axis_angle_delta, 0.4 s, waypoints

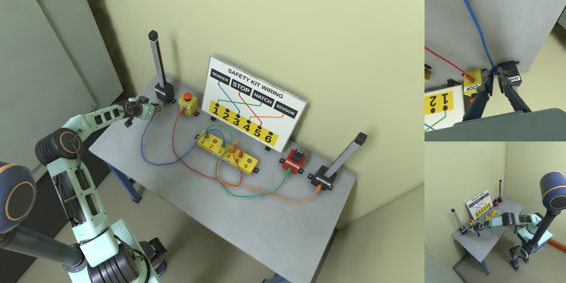R 461 574 910, 59 28 -76, -43 90 0, 13. Base. Camera 197 -212 2088, 28 37 -89, 81 -58 1

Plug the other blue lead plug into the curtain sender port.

position: 1.3 0.2 -0.2; rotation: 0.13 -0.26 -0.96 3.1; gripper: 0.0
